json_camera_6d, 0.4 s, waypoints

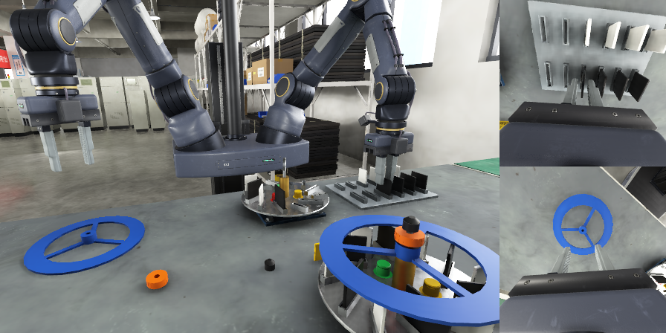R -336 -10 517, 3 96 28, 59 -24 77, 46. L 354 32 715, 3 96 28, 96 -11 25, 19. Base. Camera 296, -3 -96 -28
{"right": {"position": [-0.336, -0.010, 0.517], "rotation": [-0.804, -0.146, 0.576, 0.594, -0.240, 0.768], "gripper": 0.046}, "left": {"position": [0.354, 0.032, 0.715], "rotation": [-0.273, -0.261, 0.926, 0.962, -0.106, 0.254], "gripper": 0.019}, "base": [0.000, 0.000, 0.000]}

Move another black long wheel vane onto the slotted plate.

{"right": {"position": [-0.336, -0.010, 0.517], "rotation": [-0.804, -0.146, 0.576, 0.594, -0.240, 0.768], "gripper": 0.046}, "left": {"position": [0.354, 0.037, 0.716], "rotation": [-0.273, -0.260, 0.926, 0.961, -0.106, 0.254], "gripper": 0.000}, "base": [0.000, 0.000, 0.000]}
